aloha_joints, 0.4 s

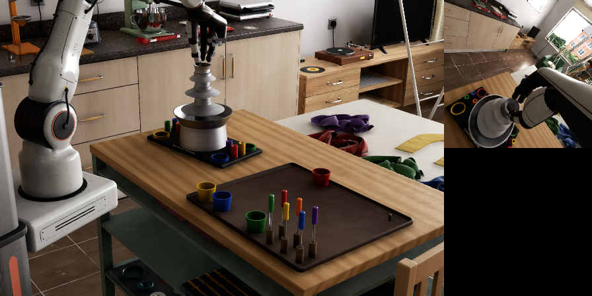R joints 0 21 81 -5 46 -22, 773 35 1190, 2 0 -100, 99 11 2, 29, tips 22 41 177, 34 92 178, 9 91 178, -14 57 94, -30 55 84. Torso joints 595. Base. Camera -938 -1165 1703, 78 51 -37, 55 -84 0
[0.004, 0.373, 1.417, -0.096, 0.797, -0.386, 0.22, 0.022, 0.041, 0.177, 0.034, 0.092, 0.178, 0.009, 0.091, 0.178, -0.014, 0.057, 0.094, -0.030, 0.055, 0.084, 0.595, 0.000, 0.000, 0.000]

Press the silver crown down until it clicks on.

[0.004, 0.378, 1.439, -0.083, 0.767, -0.384, 0.20, 0.022, 0.042, 0.176, 0.034, 0.090, 0.178, 0.009, 0.092, 0.178, -0.014, 0.057, 0.094, -0.030, 0.056, 0.084, 0.595, 0.000, 0.000, 0.000]
